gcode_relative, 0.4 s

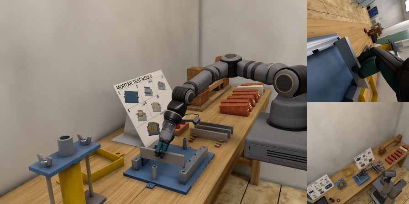R 418 315 82, 29 7 -95, -14 99 3, 4, tips 15 32 101, 19 50 103, 4 49 101. Base. Camera 19 1013 508, 50 -82 -29, -86 -51 -4

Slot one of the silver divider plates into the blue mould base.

G91 G1 X0.5 Y-2.1 Z-2.3 A0.0 B0.0 C0.0 S0.0
